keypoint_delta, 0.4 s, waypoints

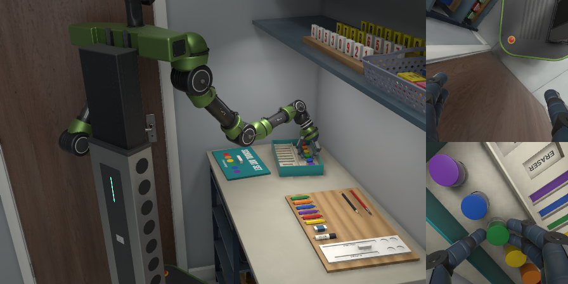R 413 962 1952, -1 100 1, -87 -1 50, 27, tips 0 -23 145, 12 21 147, -12 21 146. L -411 1089 1937, 13 98 16, -62 21 -75, 126, tips 0 75 145, 12 -74 147, -12 -74 147. Base. Camera 1857, -2 41 91, 100 4 0

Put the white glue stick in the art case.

R488464484528495509529499527t500499500i500501500m500502500 L500500500500500500500500500 B500500500
